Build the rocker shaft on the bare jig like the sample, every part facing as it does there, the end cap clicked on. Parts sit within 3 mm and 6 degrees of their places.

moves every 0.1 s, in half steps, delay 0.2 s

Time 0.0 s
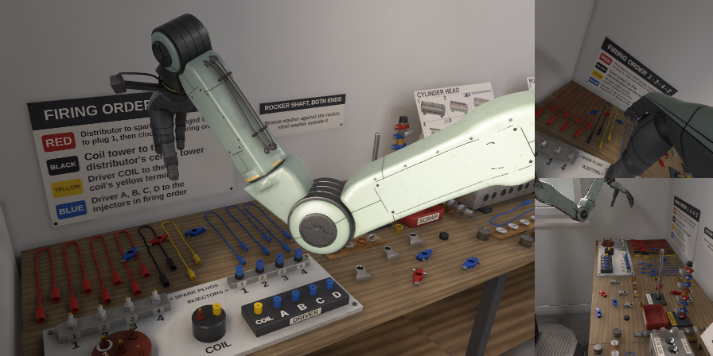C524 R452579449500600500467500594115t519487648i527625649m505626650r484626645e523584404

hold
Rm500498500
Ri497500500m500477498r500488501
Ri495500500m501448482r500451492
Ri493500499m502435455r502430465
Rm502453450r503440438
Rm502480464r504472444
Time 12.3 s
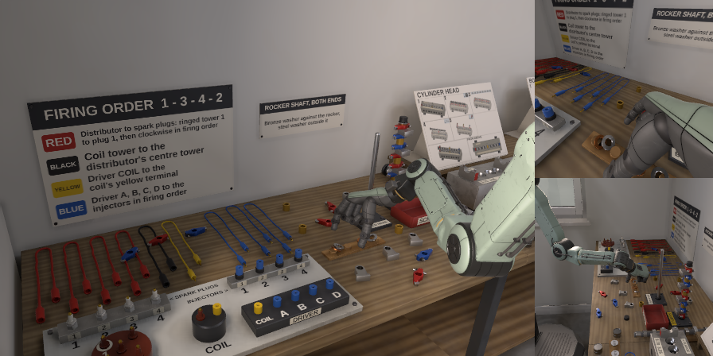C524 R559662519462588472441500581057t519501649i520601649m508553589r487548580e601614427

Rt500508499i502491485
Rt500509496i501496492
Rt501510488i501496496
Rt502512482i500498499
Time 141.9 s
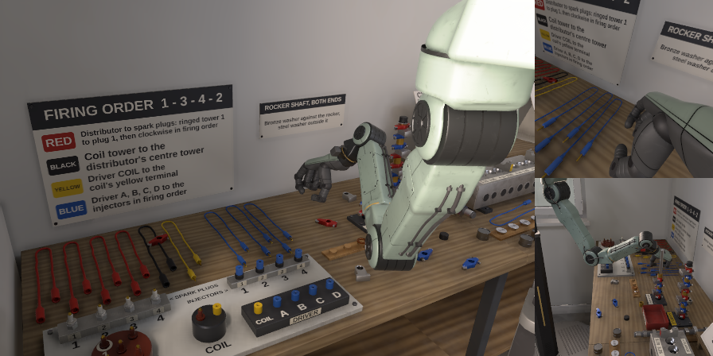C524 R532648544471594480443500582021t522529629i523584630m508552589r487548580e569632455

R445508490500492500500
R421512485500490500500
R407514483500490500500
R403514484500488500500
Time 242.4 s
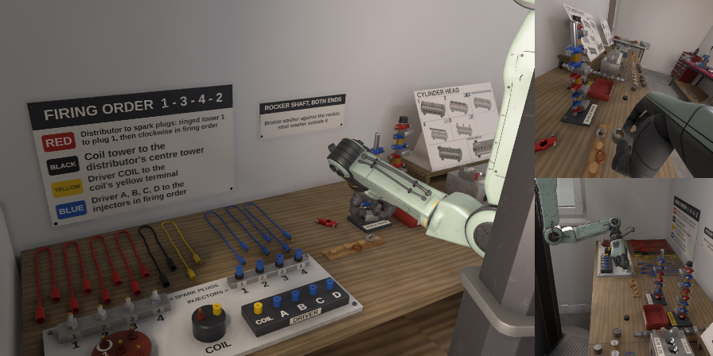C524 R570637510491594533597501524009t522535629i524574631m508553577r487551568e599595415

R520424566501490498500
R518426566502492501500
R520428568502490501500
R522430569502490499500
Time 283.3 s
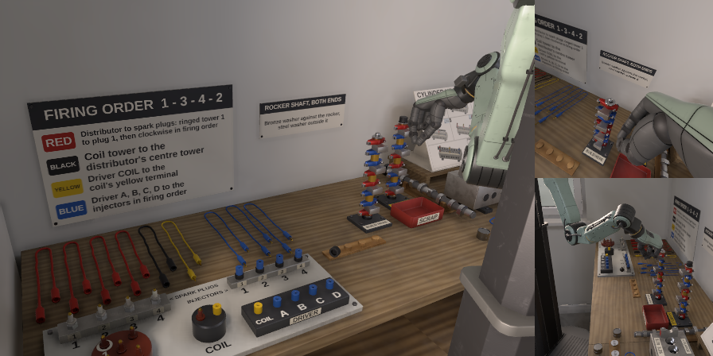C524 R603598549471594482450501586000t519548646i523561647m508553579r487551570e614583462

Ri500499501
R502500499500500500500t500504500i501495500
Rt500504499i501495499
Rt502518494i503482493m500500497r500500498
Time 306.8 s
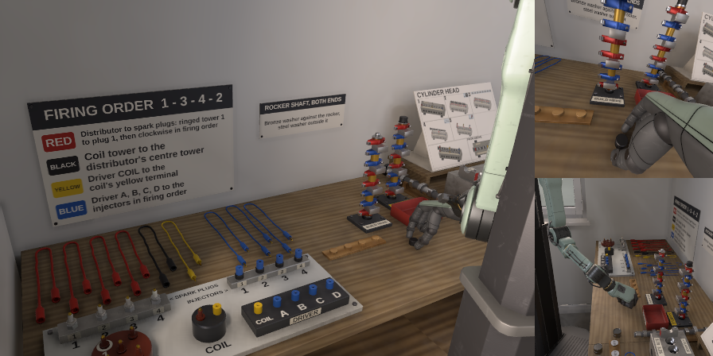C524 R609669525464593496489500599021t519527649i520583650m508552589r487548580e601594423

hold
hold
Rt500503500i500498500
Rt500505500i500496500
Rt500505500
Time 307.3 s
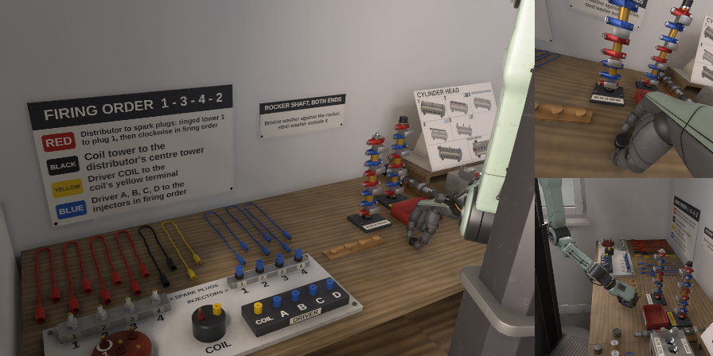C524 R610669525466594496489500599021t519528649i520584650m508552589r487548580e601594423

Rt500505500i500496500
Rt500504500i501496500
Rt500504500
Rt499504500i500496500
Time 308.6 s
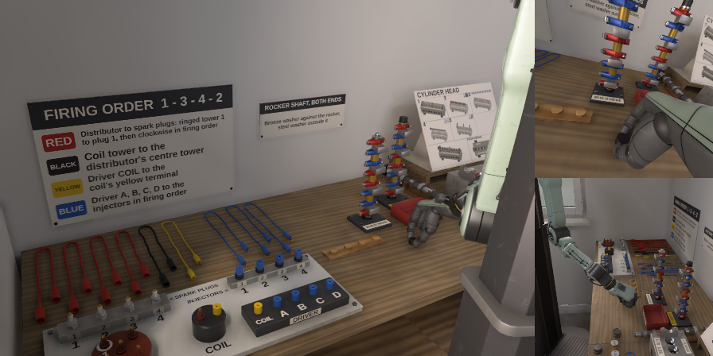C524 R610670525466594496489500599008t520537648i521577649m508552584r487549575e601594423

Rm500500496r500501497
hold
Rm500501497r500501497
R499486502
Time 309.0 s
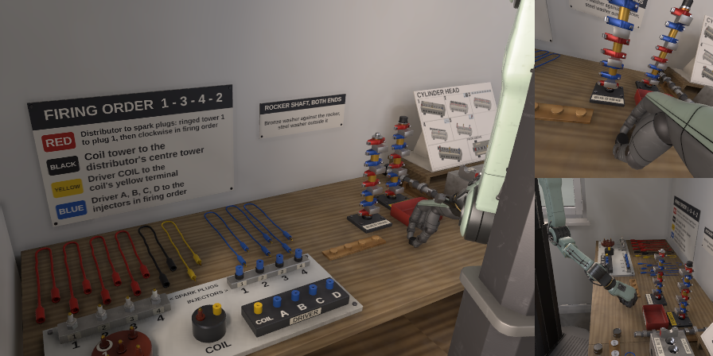C524 R610670525466594496489500599008t520537648i521577649m508552579r487549571e601594423

R499462502
R499438504m500501499r500501498
R495420509500496500500
R493408517500494500500
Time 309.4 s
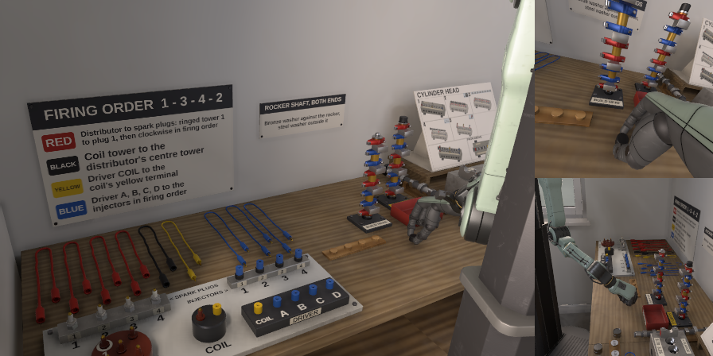C524 R610664525466594496489500599009t520537648i521577649m508553577r487550569e600594421

R492402521500494500500
R492400521498494501500
R492400521498494501500
R491398522499494502500
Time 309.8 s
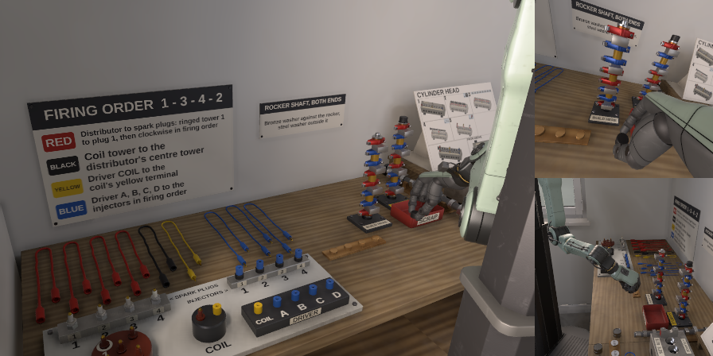C524 R608643528467594496485499599009t520537648i521577649m508554576r487551567e601594424

R492400521499494502500
R489400524499492502500
R486402527499490502500
R478404531500490500500
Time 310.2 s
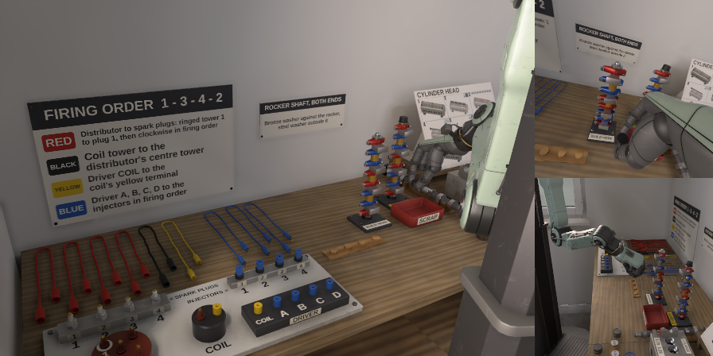C524 R606621533467594494481500598009t520537648i521577649m508554576r487551567e605593433

R470410539500488500500
R457422548499484502500
R444438557499480502500
R436458563500480500500
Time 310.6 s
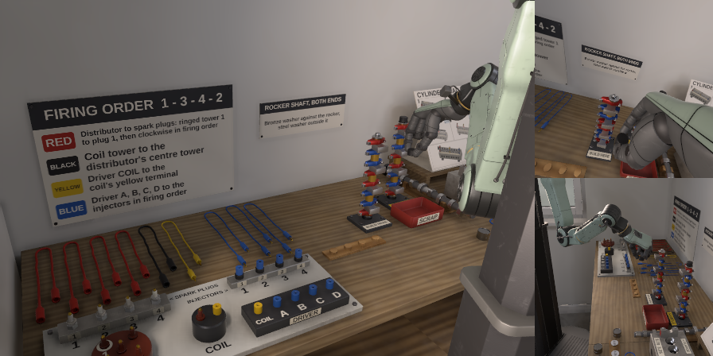C524 R600600540468594491473500596009t520537648i521577649m508554576r487551567e608589449

R434476562500480500500
R444490550499482502500
R461498534501488502500
R478500519502494501500
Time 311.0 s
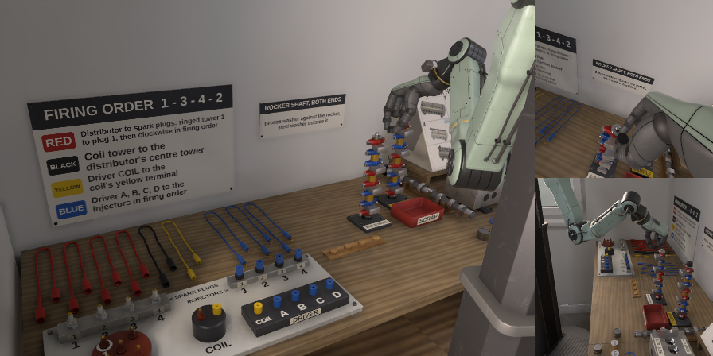C524 R586592553469594485458501591009t520537648i521577649m508554576r487551567e607582464

hold
R500500500
hold
hold
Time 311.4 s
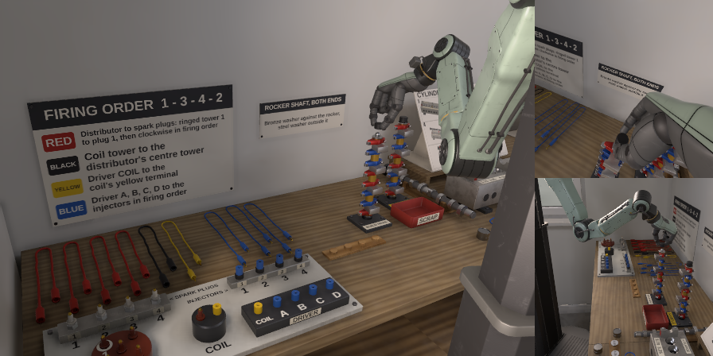C524 R582592557470594484454500589009t520537648i521577649m508554576r487551567e606581467

hold
R500512500
R500522500
R499524502
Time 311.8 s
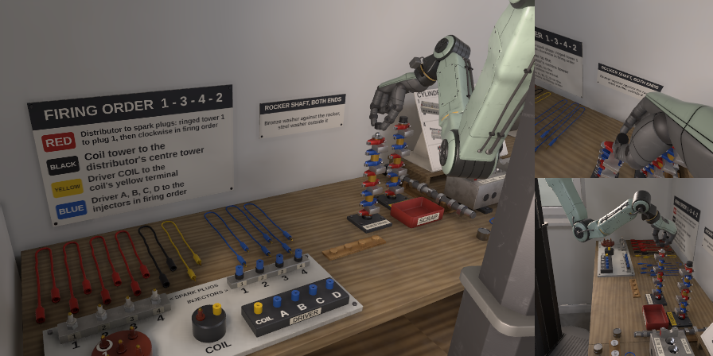C524 R582593557470594484454500589009t520537648i521577649m508554576r487551567e606581466

R500520500
R500514500
hold
R501500498
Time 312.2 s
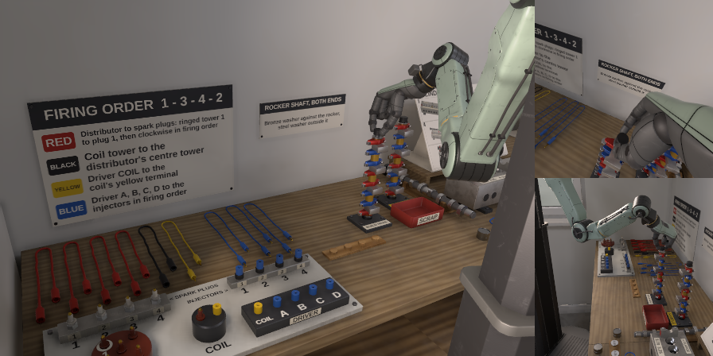C524 R582597557470594484454500589009t520537648i521577649m508554576r487551567e606582465

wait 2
Rt501518495i503481494m500500501r500500501
Rt502529490i505470489
Rt503532487i506467486r500501501
Ri506467486m500500499r500501500
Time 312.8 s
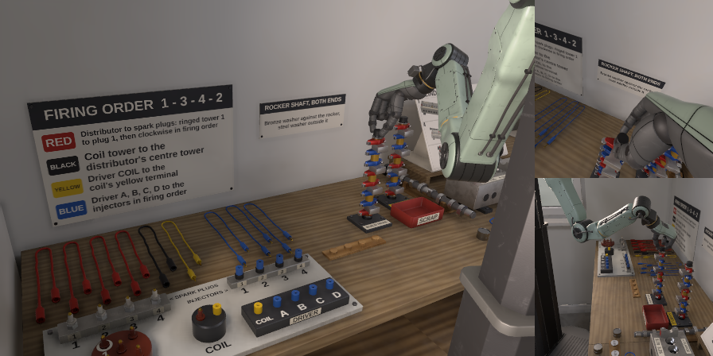C524 R582597557470594484454500589008t520539648i521577649m509554577r487551568e606582465

Rt504532487i506466486
hold
Rr500500499
R500506500
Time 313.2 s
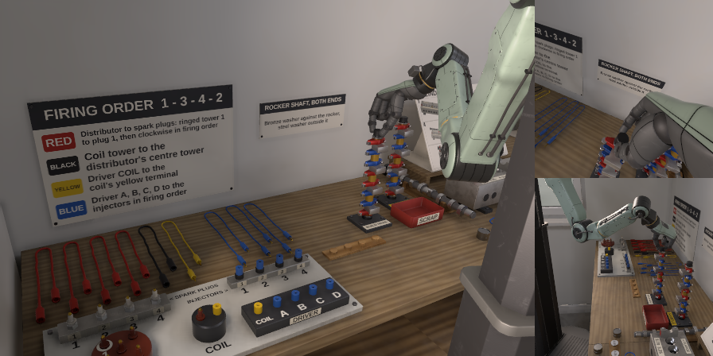C524 R582597557470594484454500589007t518539648i523576650m509554576r487552568e606582464

R500510500
R500510500
R500512500t506532487
R500514500
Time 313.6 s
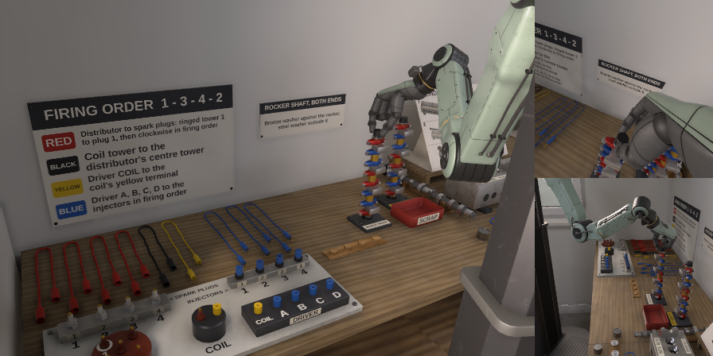C524 R582598557470594485454500589007t518539648i524576650m509554576r487552567e606582464

R500516500
R500518500
hold
R500520500
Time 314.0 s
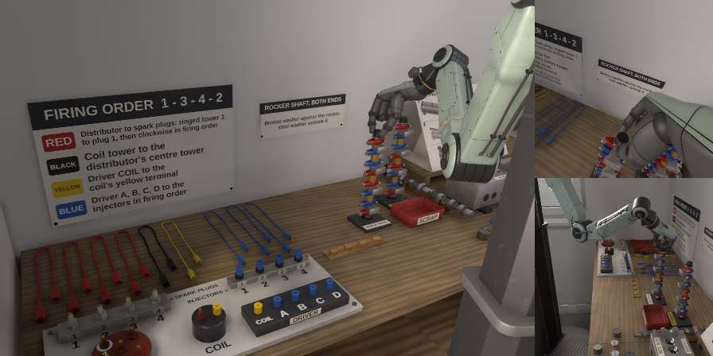C524 R582598557469594485454499589007t520539648i524576650m509554576r487552567e606582464

R498522499t506532487i503467485
R498524499t504533487
hold
R498526499
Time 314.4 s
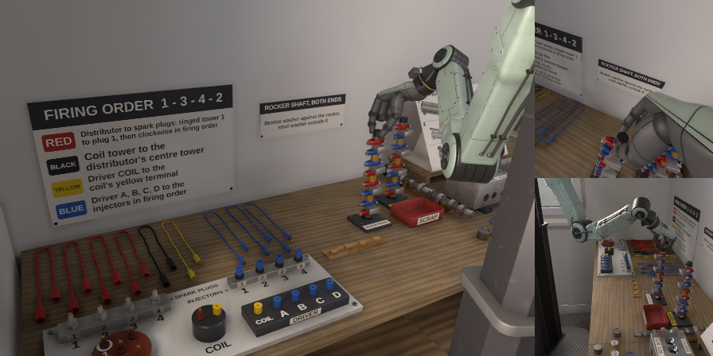C524 R582598557469594485454499589007t520539648i524576649m509554576r487552567e606582464

R500526500
R500524500
hold
hold
R500514500
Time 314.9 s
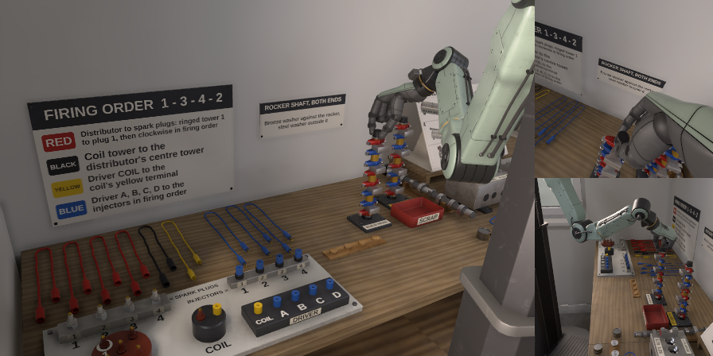C524 R582599557469594485454499589006t519539648i524575649m509554576r487552567e606582464

R500506500
R500500500
R501494498
hold
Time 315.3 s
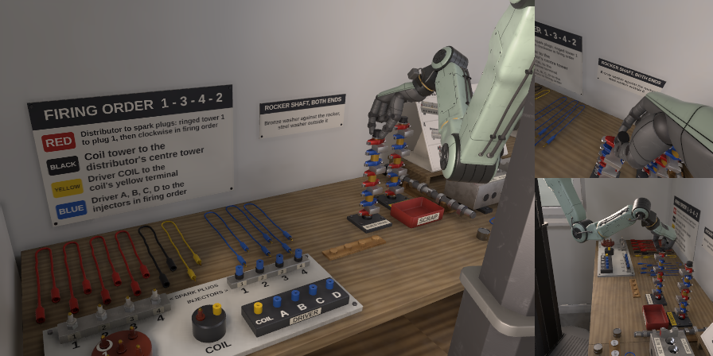C524 R582599557470594484454500589006t519539648i524575649m509554576r487552567e606583464

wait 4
R502498501t503517495i501483495
R502500501t500501500i500499500
Rt500499500i500501500
hold
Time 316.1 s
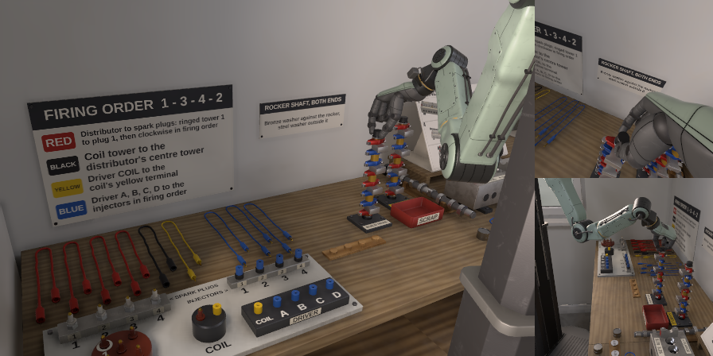C524 R582599557470594484454500589007t518539648i524576650m509554576r487552567e605582464

R500502500t500500499i500500499
Rt500500499
Rt500495500i500504500m500500501r500500501
Rt501490500i498509500m500499506r500498506
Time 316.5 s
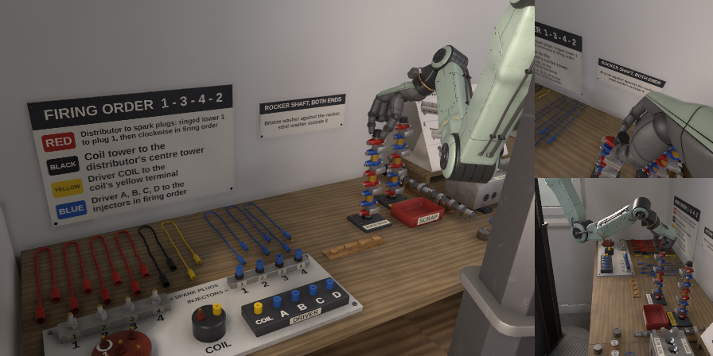C524 R582599557470594484454500589010t518537648i524578649m509554576r487552567e605582464

Rt501491501i496510501m500498509r500497508
Rt501495501i497505501m500498509r500497508
R501496498t501496500i498503500m499500507r500499506
R505478497t500494500i499504500m499501505r500500504
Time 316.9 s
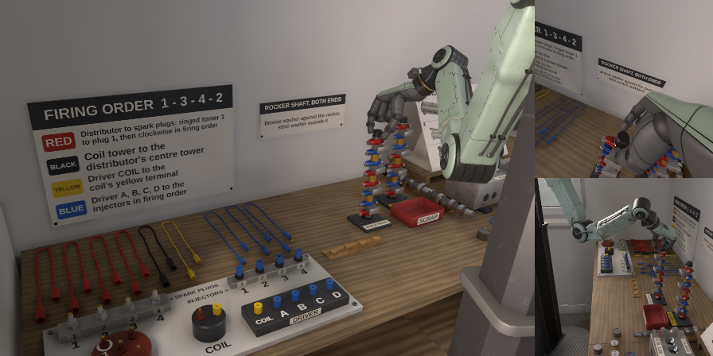C524 R582599557470594484454500589023t519528648i521587650m509552583r487549574e605582464

R512460493t500491500i499508500r500500503
R534464485t500490500i499510500
R554480472t501489500i500511500
R572496461t500489500i500511500
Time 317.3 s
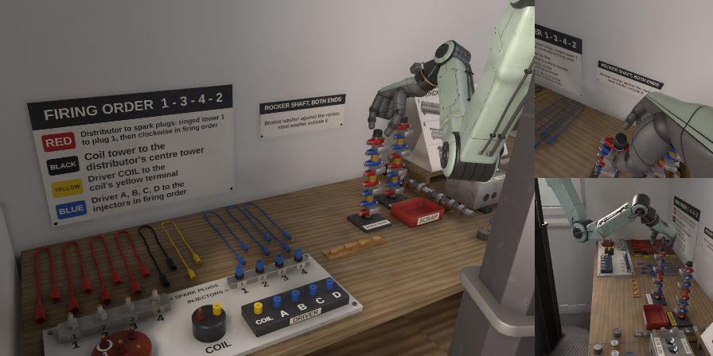C524 R584593556470594485454500589034t519521648i519593650m508553589r487548579e607582465

R581512453500498500500t500491500
R579530450
R571542448
R562550451
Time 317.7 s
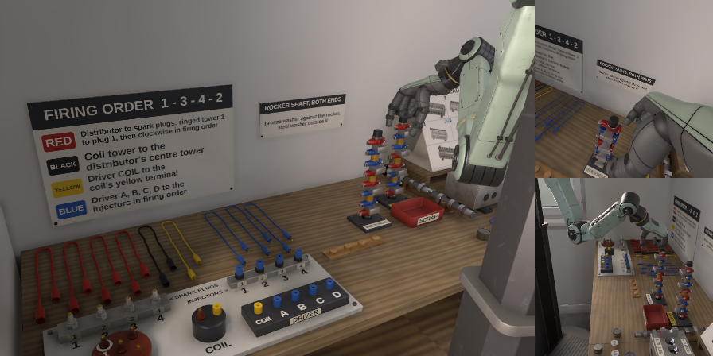C524 R601594547470594485454499589052t519508649i519605650m508553589r487548580e613584459

R554550457
R541538468499502498500
R525524480
R511512491
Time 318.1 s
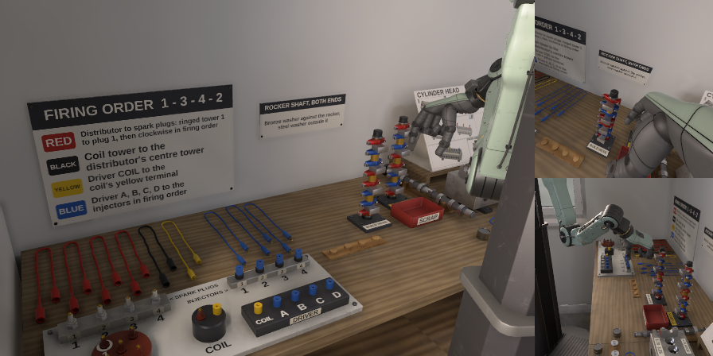C524 R614604537469594485454499589053t519507648i519606650m508553589r487548580e615587450

hold
hold
hold
R500500500
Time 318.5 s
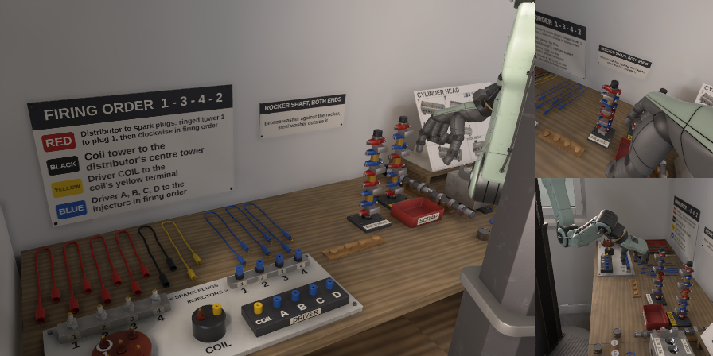C524 R616606535470594485455500589053t519507648i519606650m508553589r487548580e615588449

hold
hold
hold
hold
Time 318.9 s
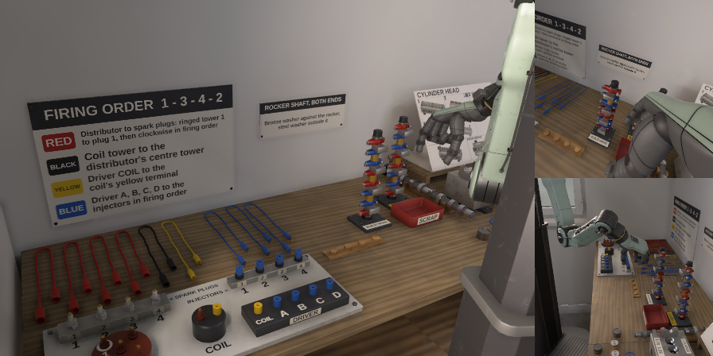C524 R616606535470594485455500589053t519507648i519606650m508553589r487548580e615588449

hold
hold
hold
hold
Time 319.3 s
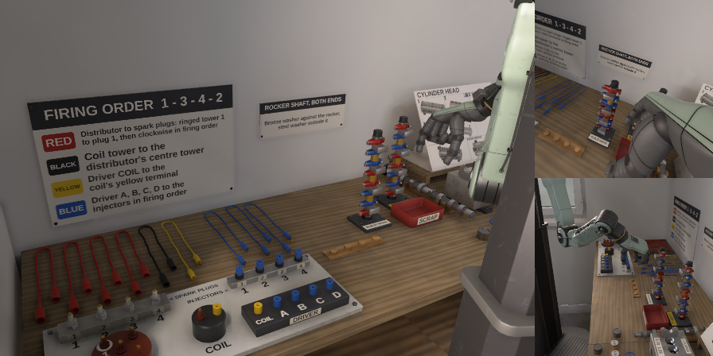C524 R616606535470594485455500589053t519507648i519606650m508553589r487548580e615588449

done
